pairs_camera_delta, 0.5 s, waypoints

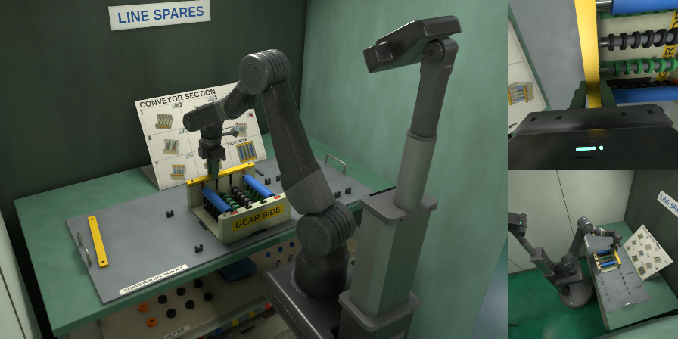R -146 17 1508, -1 87 49, 55 41 -72, 23. Base. Camera 873, 1 -87 -49

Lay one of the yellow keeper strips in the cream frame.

position x=+0 y=+1 z=+0 rotation rx=+0.0 ry=+0.1 rz=-0.1 grip=+13 | base forward=+0 left=+0 turn_left=+0.0
